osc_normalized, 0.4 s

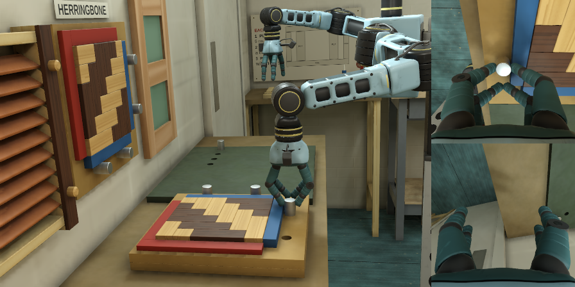R 493 -195 249, 0 0 -100, 0 100 0, 112, tips 19 -66 131, 19 66 131, -19 66 131, -19 -66 131. L 205 617 72, 0 0 -100, 98 22 0, 20, tips 18 18 131, 19 -17 131, -19 -7 127, -19 8 127. Base. Camera -84 1612 462, 41 -88 -24, -91 -41 -7

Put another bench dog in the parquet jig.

[0.000, 0.000, 0.000, 0.000, 0.000, 0.000, -1.00, 0.000, 0.000, 0.000, 0.000, 0.000, 0.000, 0.000, 0.000, 0.000, 0.000, 0.000, 0.000, 0.000, 0.000, 0.000, 0.000, 0.000, 0.000, 0.64, 0.000, 0.048, 0.017, 0.000, -0.086, 0.028, 0.000, -0.009, 0.003, 0.000, 0.015, 0.003, 0.000, 0.000, 0.000]
